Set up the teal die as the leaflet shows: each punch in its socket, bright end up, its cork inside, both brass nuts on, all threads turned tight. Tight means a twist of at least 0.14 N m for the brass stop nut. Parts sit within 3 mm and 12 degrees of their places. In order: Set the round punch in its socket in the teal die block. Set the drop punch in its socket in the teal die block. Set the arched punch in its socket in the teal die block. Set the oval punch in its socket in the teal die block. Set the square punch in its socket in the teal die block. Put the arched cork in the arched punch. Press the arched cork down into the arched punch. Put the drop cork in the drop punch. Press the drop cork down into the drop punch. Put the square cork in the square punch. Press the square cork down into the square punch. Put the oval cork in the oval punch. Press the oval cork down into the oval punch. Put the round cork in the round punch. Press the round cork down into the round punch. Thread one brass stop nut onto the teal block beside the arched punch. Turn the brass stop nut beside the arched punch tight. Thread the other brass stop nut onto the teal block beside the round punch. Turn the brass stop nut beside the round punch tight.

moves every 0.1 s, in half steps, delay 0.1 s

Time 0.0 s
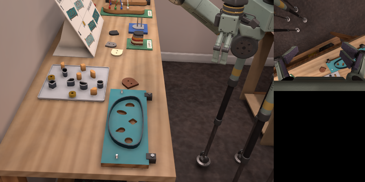C538 R580619459503600492454494411120e547592541

hold
B504502500
B515506499
B529511498
B542515498
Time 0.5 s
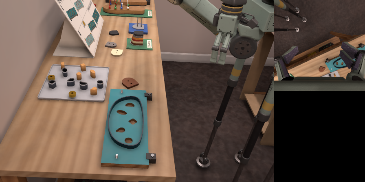C538 R575619456502600492454494412120e542592538

B551519497
B556521497
B554520497
B549518498
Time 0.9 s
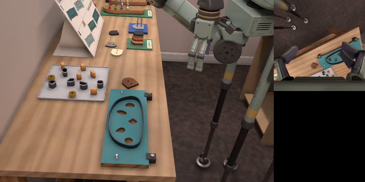C538 R553619444503600492453494412120e521592527

B538514498
B525510498
B511505499
hold
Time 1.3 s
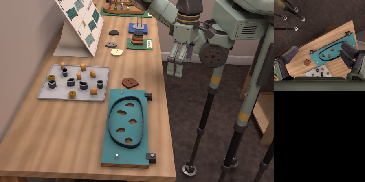C538 R541619438503600492452494412120e511592521

hold
hold
hold
hold
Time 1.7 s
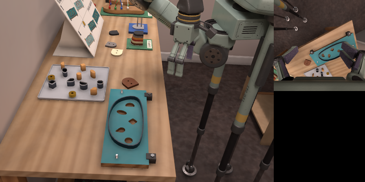C538 R542619438503600492453494412120e511592521

hold
R494500504497504503460
R485500507493510508460
R470500516486522514460
R455500523480532520460
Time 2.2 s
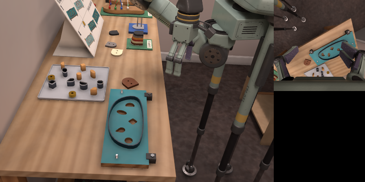C538 R540619439498599488448489415113e512592526

R438500532474542524460
R423500539470552527460
R413506548474558522460
R407514552479562516460
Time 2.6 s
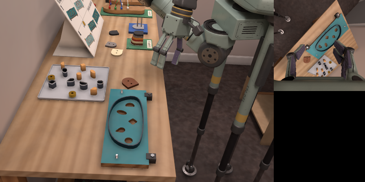C538 R526619446474593474428464441078e519595545

R402526555483564506460
R405536553485562499500
R406546554488562491500
R406552554490564486500
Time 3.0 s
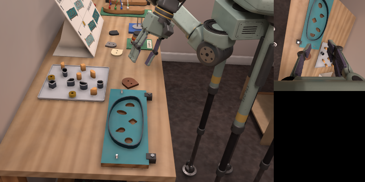C538 R508624456461589477413456478046e525599556

R409554553493562478500
R408556555497564469500
R414556553500560461500
R422554547503556458500
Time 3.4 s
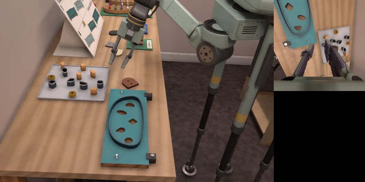C538 R486637470471595491407475528033e527602559

R439554537504546463500e467518475
R453550527506534468500
R468544518505524476500
R481534510503514486500
